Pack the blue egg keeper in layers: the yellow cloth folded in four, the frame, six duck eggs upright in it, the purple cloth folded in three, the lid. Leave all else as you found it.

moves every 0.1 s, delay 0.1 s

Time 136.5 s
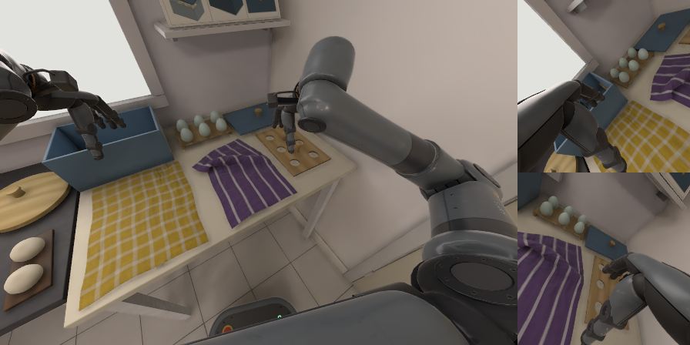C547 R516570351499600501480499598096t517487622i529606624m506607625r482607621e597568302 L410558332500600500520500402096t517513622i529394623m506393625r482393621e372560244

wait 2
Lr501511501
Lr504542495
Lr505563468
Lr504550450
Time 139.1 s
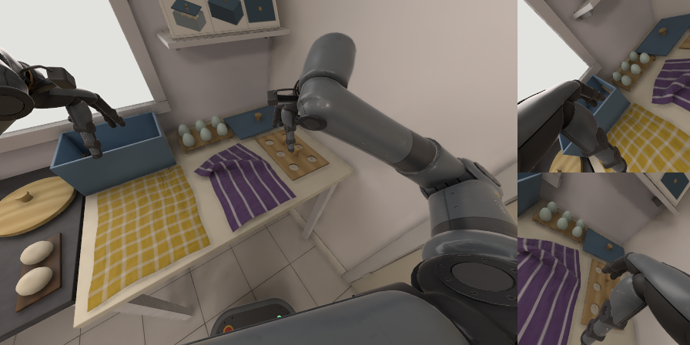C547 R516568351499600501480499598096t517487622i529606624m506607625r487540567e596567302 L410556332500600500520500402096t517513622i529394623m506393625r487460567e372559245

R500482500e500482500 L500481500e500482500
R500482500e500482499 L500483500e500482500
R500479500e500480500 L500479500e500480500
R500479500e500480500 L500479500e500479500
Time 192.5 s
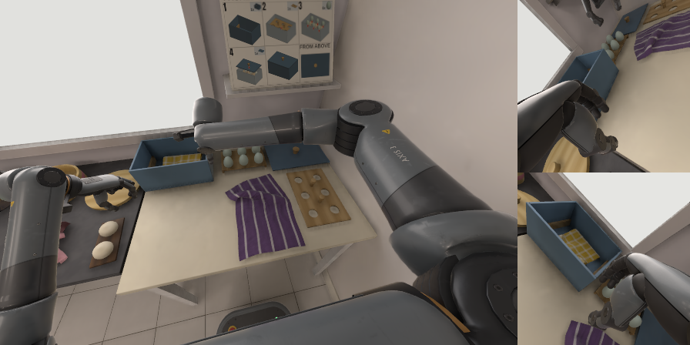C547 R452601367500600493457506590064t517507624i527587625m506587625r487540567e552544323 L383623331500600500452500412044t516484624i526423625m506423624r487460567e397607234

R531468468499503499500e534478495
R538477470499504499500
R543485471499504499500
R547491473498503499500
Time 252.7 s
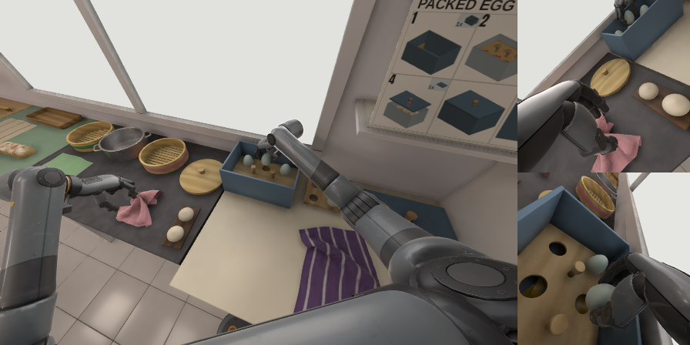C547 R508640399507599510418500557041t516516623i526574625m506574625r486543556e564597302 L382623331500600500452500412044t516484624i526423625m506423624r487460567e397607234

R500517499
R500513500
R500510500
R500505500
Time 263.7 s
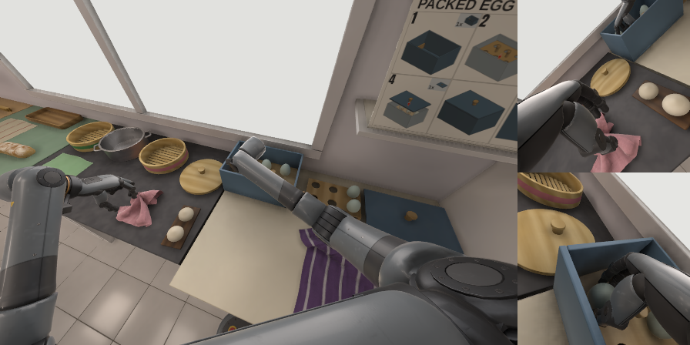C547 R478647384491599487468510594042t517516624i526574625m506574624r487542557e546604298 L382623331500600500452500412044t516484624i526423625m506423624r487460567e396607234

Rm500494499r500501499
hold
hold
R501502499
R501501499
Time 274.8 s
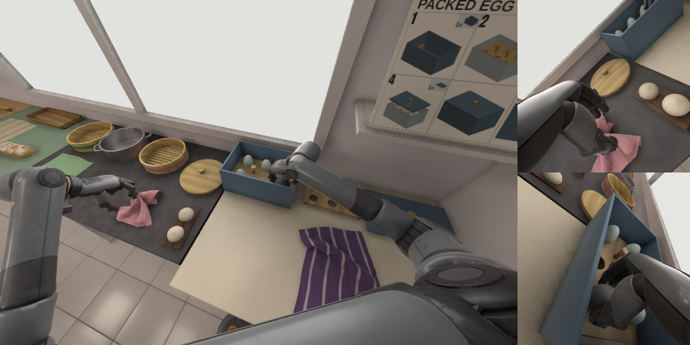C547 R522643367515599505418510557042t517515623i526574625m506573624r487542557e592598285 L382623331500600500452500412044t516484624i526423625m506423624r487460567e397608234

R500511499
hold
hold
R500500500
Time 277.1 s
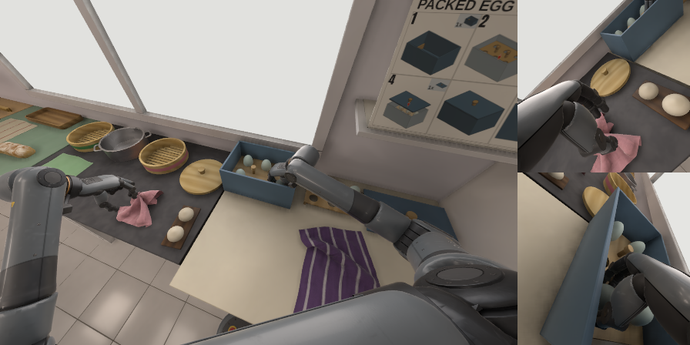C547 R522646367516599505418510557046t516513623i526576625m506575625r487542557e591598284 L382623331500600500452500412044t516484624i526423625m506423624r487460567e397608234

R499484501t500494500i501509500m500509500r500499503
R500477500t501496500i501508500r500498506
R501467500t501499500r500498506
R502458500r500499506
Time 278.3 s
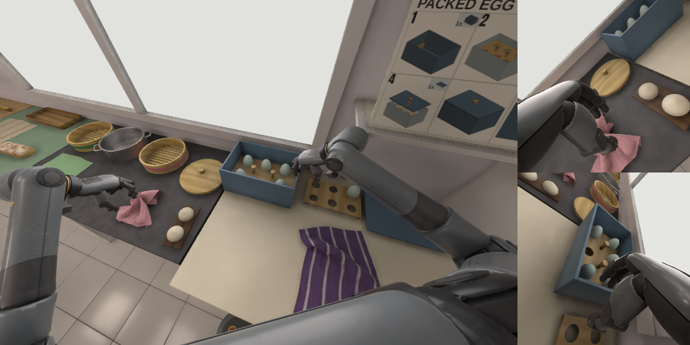C547 R548622355514599506423507563059t517509623i527585625m506584625r487540567e611587265 L382623331500600500452500412044t516484624i526423625m506423624r487460567e396607234

R550523489501505501500
R552521495501505501500
R553519501501505501500
R554517508501505501500
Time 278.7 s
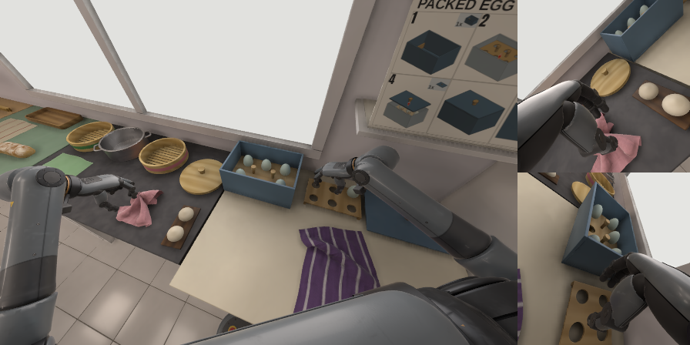C547 R570631352512599507427504568059t517509623i527585625m506584625r487540567e615585251 L382623331500600500452500412044t516484624i526423625m506423624r487460567e397607234

R553515514501505501500
R551513518500504501500
R549511520500504501500
R547509520501504501500
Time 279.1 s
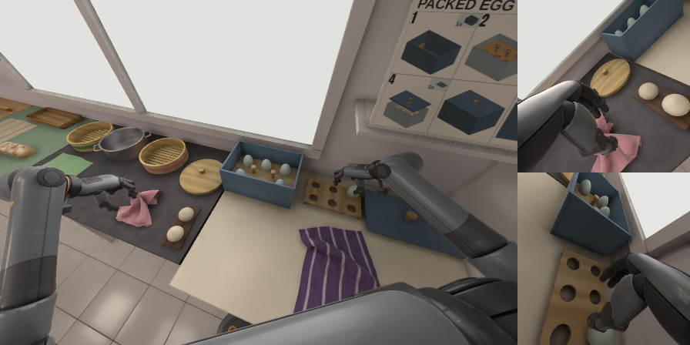C547 R590636358510599507431502573059t517509623i527585625m506584625r487540567e615585250 L382623331500600500452500412044t516484624i526423625m506423624r487460567e397607234

R538507516501503500500
R527505512501503500500
R514503506
hold
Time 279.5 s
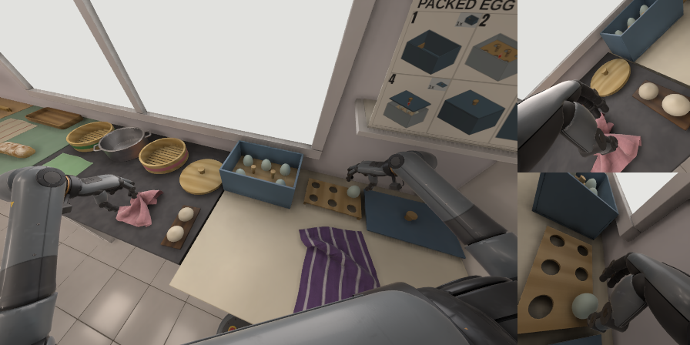C547 R605639364509599508435500576059t517509623i527585625m506584625r487540567e614585255 L382623331500600500452500412044t516484624i526423625m506423624r487460567e396607234

hold
hold
hold
hold
R500510500
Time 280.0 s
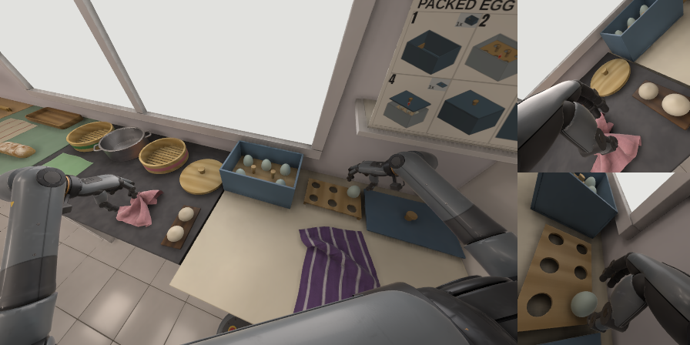C547 R605639364510599508435500576059t517509623i527585625m506584625r487540567e614585255 L382623331500600500452500412044t516484624i526423625m506423624r487460567e397607234

R500520500
R500526501
R500526501
R500522500
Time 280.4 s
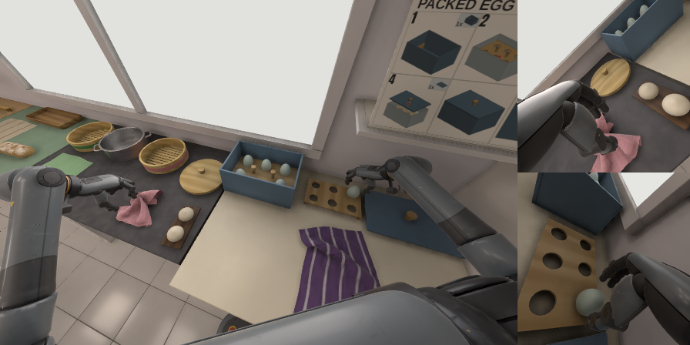C547 R605647365510599508435500576059t517509623i527585625m506584625r487540567e612589256 L382623331500600500452500412044t516484624i526423625m506423624r487460567e397607234

R500517499
R499509500
hold
hold
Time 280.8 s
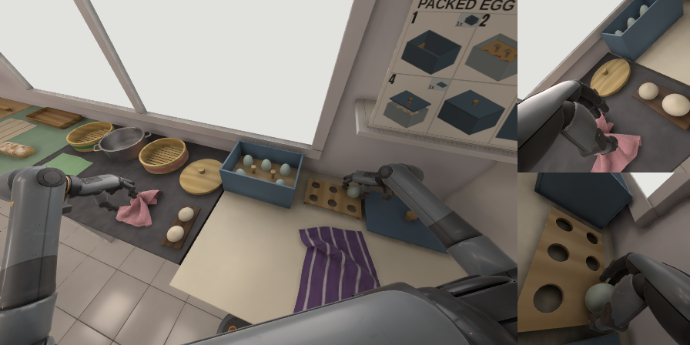C547 R605653365510599508435500576059t517509623i527585625m506584625r487540567e611591257 L382623331500600500452500412044t516484624i526423625m506423624r487460567e397607234

hold
Rt500506500i500497500m500495500
hold
Ri500497500m500495500
Rt500504500i500496500m500495500
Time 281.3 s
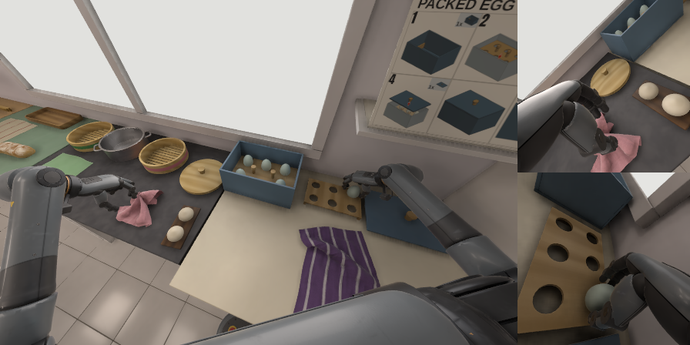C547 R605653365510599508435500576052t517513623i527583625m506581625r487540567e611591257 L382623331500600500452500412044t516484624i526423625m506423624r487460567e397607234

Rt500499500i500495500m500495500
Ri500495500m500495500
Ri499494500m500495500
Ri499494500m500499500
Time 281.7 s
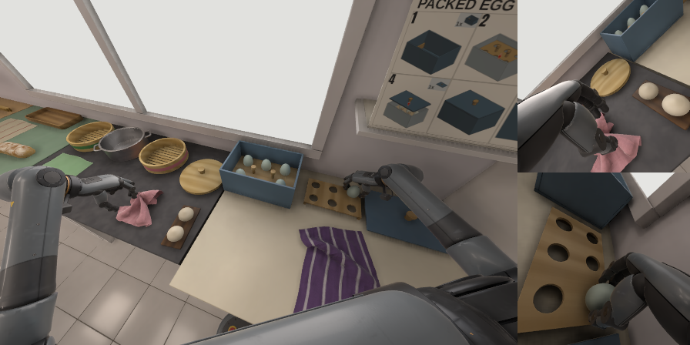C547 R605653365510599508435500576046t517513624i526578625m506575625r487540567e611591257 L382623331500600500452500412044t516484624i526423625m506423624r487460567e397607234

Ri499493500m500501500
Rt500502500i500498499m500499499
Rt500507500i500497499m500496499r500500499
Rt501513499i500495499m500494499r500500497
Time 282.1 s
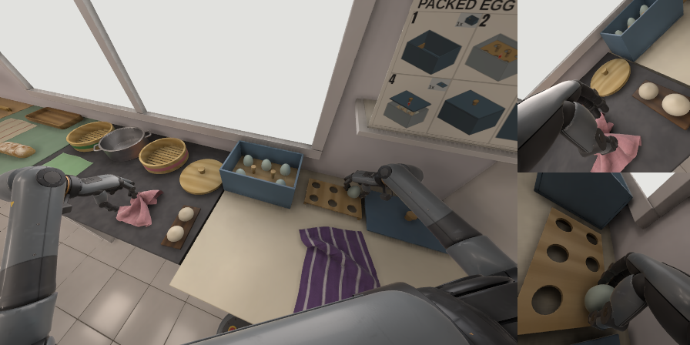C547 R605653365510599508435500576044t517512624i526573625m506573624r487540567e611591257 L382623331500600500452500412044t516484624i526423625m506423624r487460567e397607234

Rt501515499i499493499m500493499
Rt501514498r500500497
R499494500t501515498i499492498m500493498r500500497
R495483499500499500500t500510499i500494499m500495499r500500497
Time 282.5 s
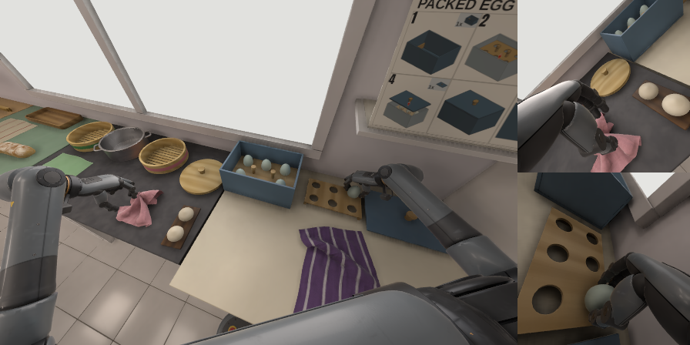C547 R605653365510599508435500576041t517514624i526572625m506572625r487540563e611590257 L382623331500600500452500412044t516484624i526423625m506423624r487460567e397607234

R486472497r500500497
R473467494500499500500r500500497
R462468491501498500500t501512499i499493499m500494498
R456472489501498500500t501513499m500493498r500501498
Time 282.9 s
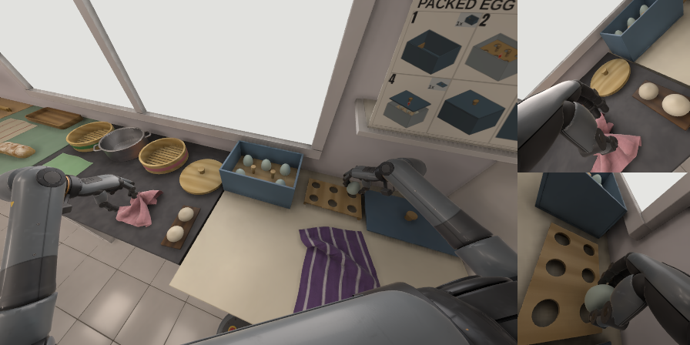C547 R596641363510599509434500575041t517514624i526572625m506572625r487540559e614587253 L382623331500600500452500412044t516484624i526423625m506423624r487460567e396607234

R453475488501498500500t501515498i499492499
R453476488501497500500r500501499
R453476489501497500500m500493498r500501499
R452476490500497500500r500501499
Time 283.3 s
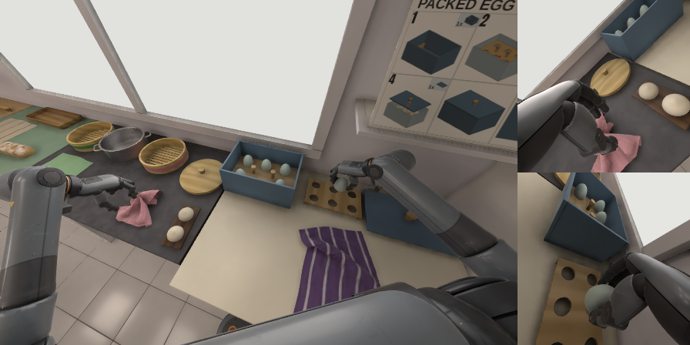C547 R576631358510599511431499572041t517514624i526572625m506572625r487541558e614586251 L382623331500600500452500412044t516484624i526423625m506423624r487460567e397607234

R450477493500497501500
R450479497500497501500
R449480501500497500500e491507526
R449481505500497500500
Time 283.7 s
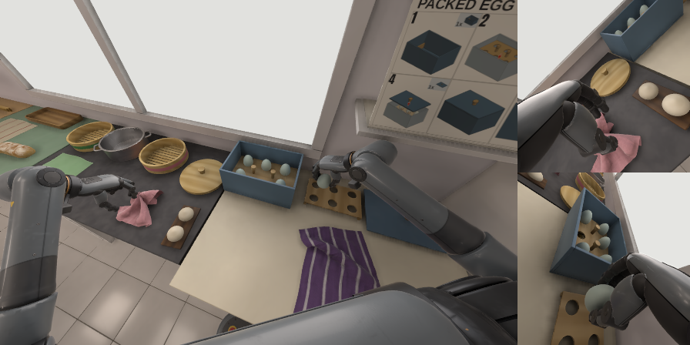C547 R555622356509599511428499569041t517514624i526572625m506572625r487542557e612588260 L382623331500600500452500412044t516484624i526423625m506423624r487460567e397607234

R449483509500497501500
R449485512500497501500
R449486516500497500500
R450487519500497500500
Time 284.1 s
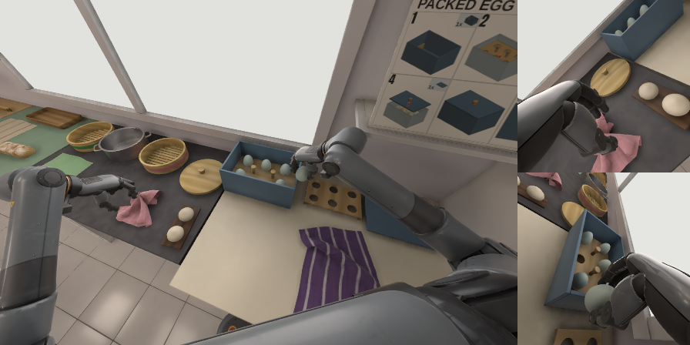C547 R533615360509599511425499566041t517514624i526572625m506572625r487542557e603590277 L382623331500600500452500412044t516484624i526423625m506423624r487460567e397607234

R450488520499497500500
R451489521499496500500
R453495521500496501500
R456506519500496501500
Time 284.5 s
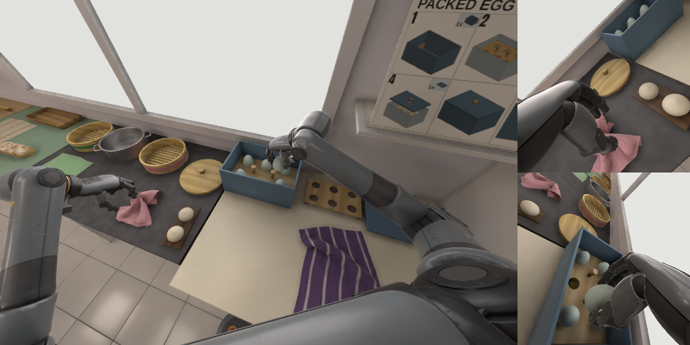C547 R515611368509599510423501563041t517514624i526572625m506572625r487542557e592591291 L382623331500600500452500412044t516484624i526423625m506423624r487460567e397607234

R466521515500496500500
R479536510501496500500
R491541504501496501500
R499535501500497501500
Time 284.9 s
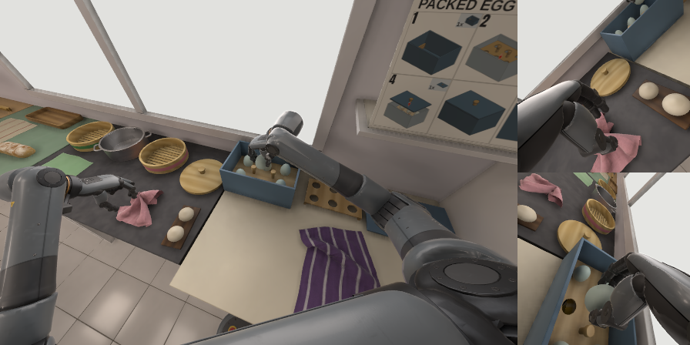C547 R499621375508599510419501558041t517514624i526572625m506572625r487542557e580594298 L382623331500600500452500412044t516484624i526423625m506423624r487460567e397607234

R502522500
R501509500
hold
hold
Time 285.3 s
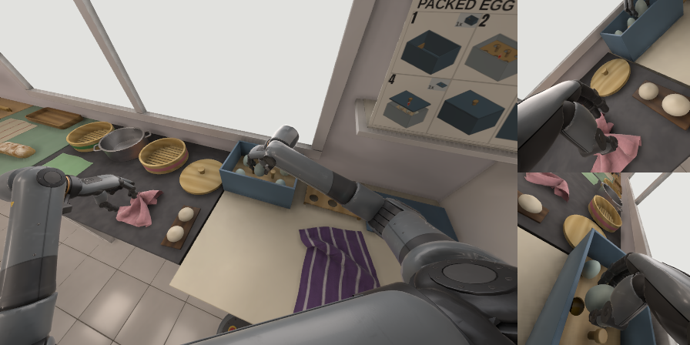C547 R499629375507599510418500557041t517514624i526572625m506572625r487542557e579595297 L382623331500600500452500412044t516484624i526423625m506423624r487460567e396607234

hold
R500509500
R500520500
R499527499
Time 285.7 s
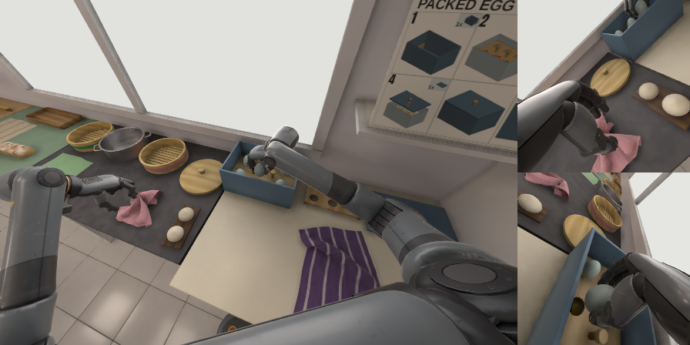C547 R499632375507599510418500557041t517514624i526572625m506572625r487542557e579597296 L382623331500600500452500412044t516484624i526423625m506423624r487460567e397607234

R499528499
R500523500501500500500t502515498r500501499
R500518499
R500513500
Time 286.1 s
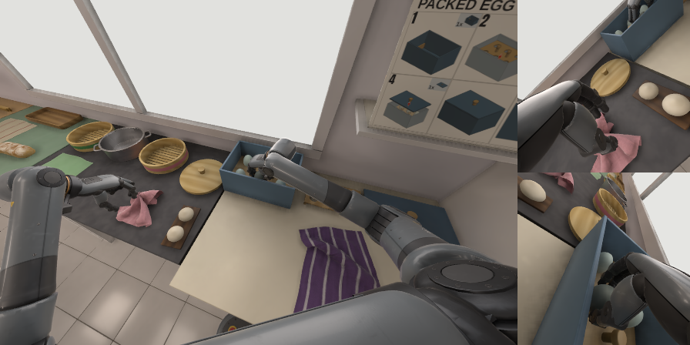C547 R499643375507599511418500557041t517514624i526572625m506572625r486543556e578600294 L382623331500600500452500412044t516484624i526423625m506423624r487460567e397607234

R500510500
R500505500
hold
R500502499
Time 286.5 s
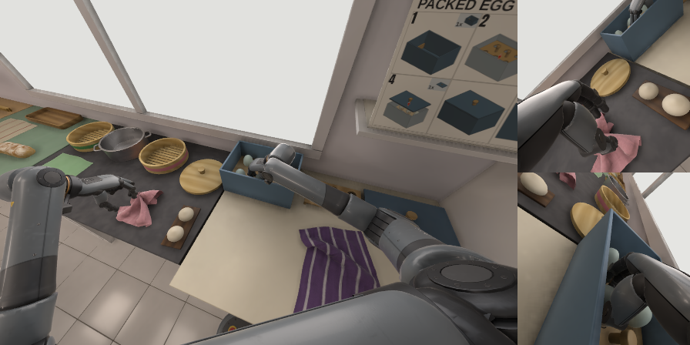C547 R499646375507599511418500557041t517514624i526572625m506572625r486543556e577600294 L382623331500600500452500412044t516484624i526423625m506423624r487460567e397607234

hold
hold
R501502500
hold
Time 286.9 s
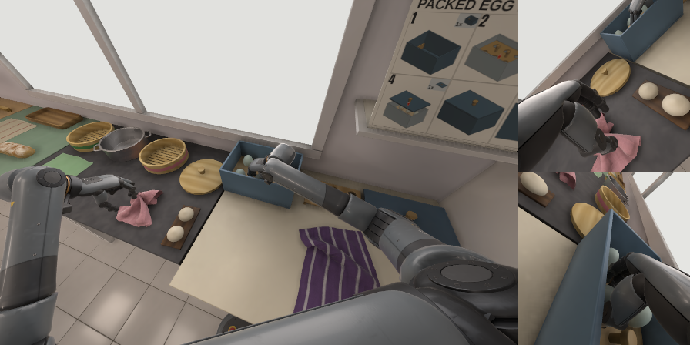C547 R499646375507599511418500557041t517514624i526572625m506572625r486543556e577600294 L382623331500600500452500412044t516484624i526423625m506423624r487460567e397607234

R501501500
hold
hold
Rt501507499i500496499m500496499 L503490501
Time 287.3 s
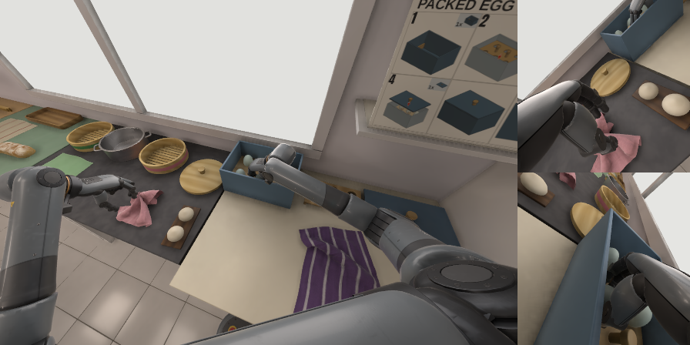C547 R499646375507599511418500557041t517514624i526572625m506572625r486543556e578600294 L382623331500600500452500412044t516484624i526423625m506423624r487460567e397607234

R501500500t499500500i500499500m500499500 L509482502500498500500
R501499500t500499500i500501500m500501500 L521484505500496500500
R501498500t500499500i500502500m500502500 L535492508500494500500
R501495500t500498500i500502500m500502500 L544498511500492500500
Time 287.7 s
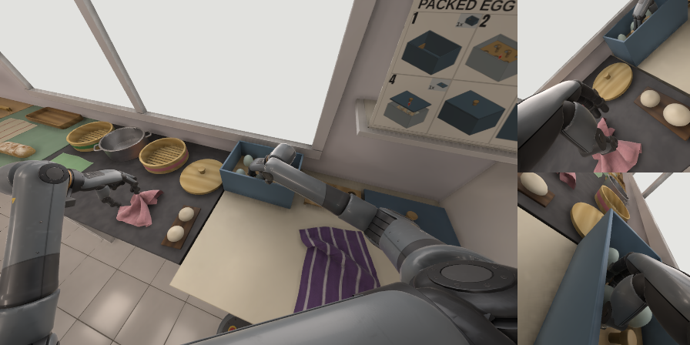C547 R499646375507599511418500557045t517512624i526574625m506573625r486543556e578600294 L391617333500600500457500410044t516484624i526423625m506423624r487460567e398608235

R501490500t500497500i500503500m500503500 L549501512500491500500
R500483500t500493500i501511500m500510500r500499504 L551502511500491500500
R500478500t500495500m500510500r500497506 L551502510500491500500e520511507
R502471498500501500500t500499500r500498507 L552502508500491500500e522511507
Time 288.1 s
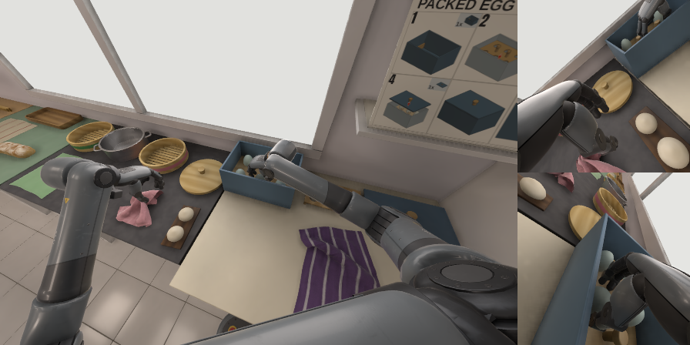C547 R499639375507599511418500557059t517507624i527583625m506582625r487541559e579599295 L412618337500600499470499405044t516484624i526423625m506423624r487460567e405613237

R506467494499502501500t500502500i500501500r500499506 L552501505500491500500e521510507
R515467486498507502500r500500504 L552501502501491500500
R523471478497511503500r500500503 L552502500501491500500
R529476472497513503500i500500499 L552502496500491500500
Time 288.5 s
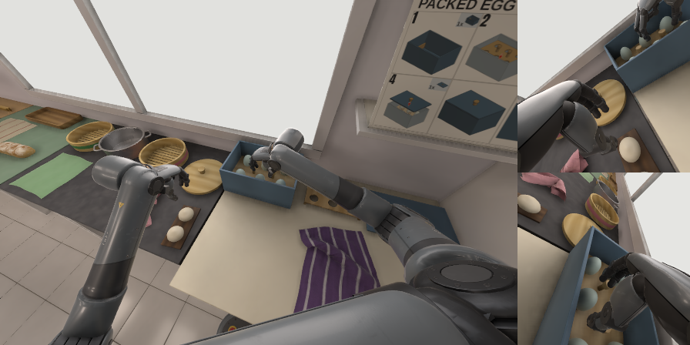C547 R505626370505600508423499564059t517509624i527584625m506585625r487540566e586597292 L435619339500600500484500401044t516484624i526423625m506423624r487460567e414617240

R532481470497514503500 L552502494500492500500
R532483469496515503500 L552502492500492500500
R531484471496515503500 L551502491500491500500
R526489476496512502500 L549502491500491500500
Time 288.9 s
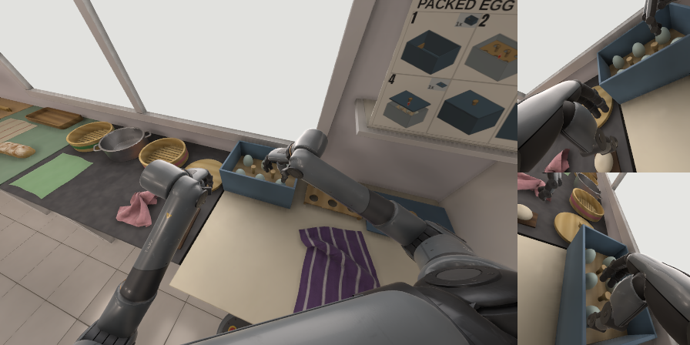C547 R516619358502600504436499577059t517509624i527584624m506585625r487540567e594597283 L454620336500600500495500400044t516484624i526423625m506423624r487460567e421619242

R519495481497509502500 L546502491500492500500e511499511
R511505489498505501500 L537501493500494500500e503497512
R505512495499502500500 L525502495499496500500e501497511
R501510499 L513501498499498499500e500498506
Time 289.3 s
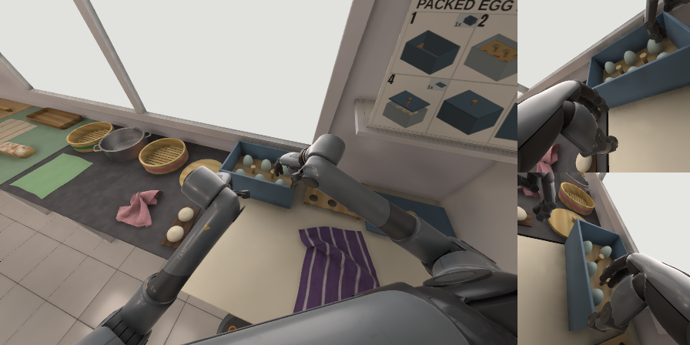C547 R523619351500600500445500584059t517509624i527584624m506585625r487540567e600597272 L473620332499600500506500400044t516484624i526423625m506423624r487460567e428619247

hold
L500500499
L500500499500500500500
L500500500
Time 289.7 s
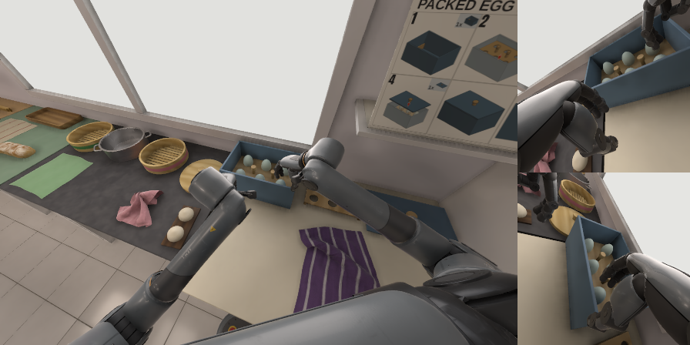C547 R524620351500600500445500584059t517509624i527584624m506585625r487540567e601597272 L474621332500600500507500400044t516484624i526423625m506423624r487460567e427619247

B500500499
B500500491
B500500476
R501500499 B500500458
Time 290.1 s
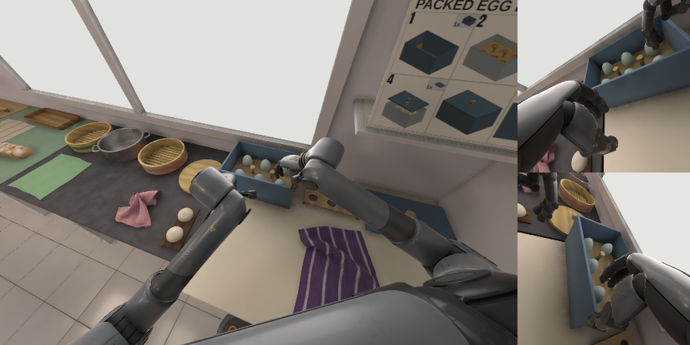C547 R524620351500600500445500584059t517509624i527584624m506585625r487540567e601597272 L474621332500600500507500400044t516484624i526423625m506423624r487460567e428619247

R503500499500501500500 L502500500 B500500443
B500500434
B500500430
B500500432
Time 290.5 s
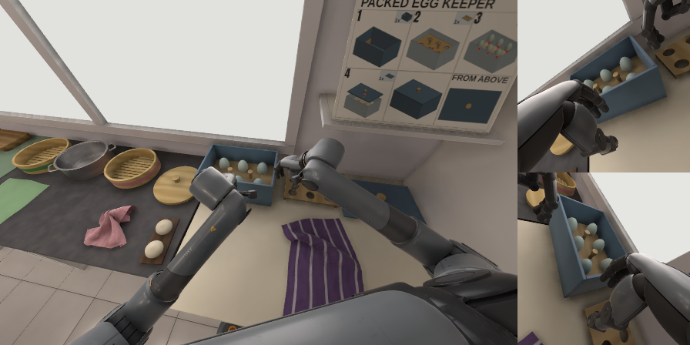C547 R524620351500600500446500584059t517509624i527584624m506585625r487540567e600597272 L474621332500600500507500400044t516484624i526423625m506423624r487460567e427619247

L500499499 B500500436
B500500446
L500500500 B500500459
R499500500 L499500500 B500500475
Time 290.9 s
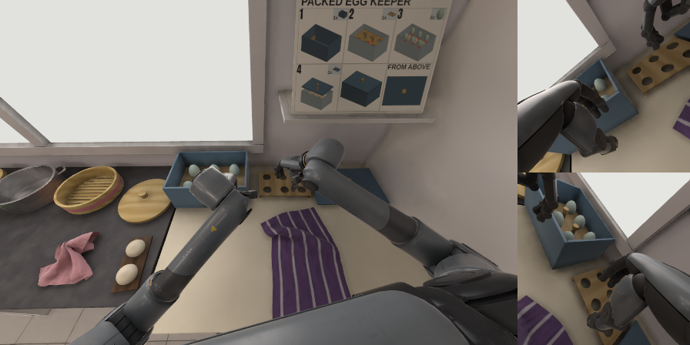C547 R524620351500600500446500584059t517509624i527584624m506585625r487540567e600597272 L474621332500600500507500400044t516484624i526423625m506423624r487460567e427619247

L498500500 B498500489
R497500500 L497500499 B490500491
L498500499 B477500482
R501498497 B462501466
